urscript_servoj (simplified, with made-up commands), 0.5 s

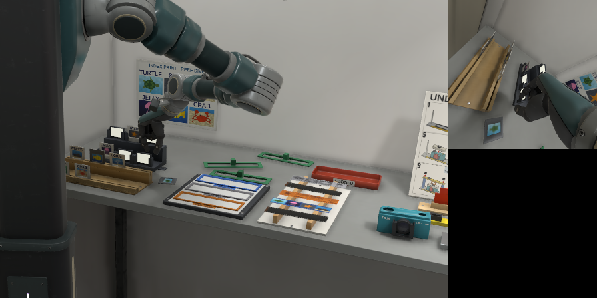R joints 35 52 -55 95 70 -43 -27, 526 -165 82, 8 -2 -100, 58 82 3, 7, tips 15 31 124, 16 63 126, 7 44 74, -10 40 66, -21 39 60. Torso joints 816. Base. Camera -1188 -323 651, 95 -2 -31, -1 -100 4
servoj([0.6026, 0.9056, -0.9645, 1.6613, 1.2256, -0.7539, -0.4635])
rq_move(235)
set_thumb([0.015, 0.031, 0.124])
set_index([0.016, 0.063, 0.126])
set_middle([0.007, 0.044, 0.074])
set_ring([-0.010, 0.040, 0.066])
set_little([-0.021, 0.039, 0.060])
set_torso([0.816])
set_base([0.000, 0.000, 0.0000])

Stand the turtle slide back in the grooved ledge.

servoj([0.6146, 0.9348, -0.9575, 1.5540, 1.5836, -0.8864, -1.0693])
rq_move(237)
set_thumb([0.015, 0.030, 0.125])
set_index([0.015, 0.063, 0.125])
set_middle([0.007, 0.043, 0.073])
set_ring([-0.010, 0.040, 0.065])
set_base([0.000, 0.000, -0.0001])
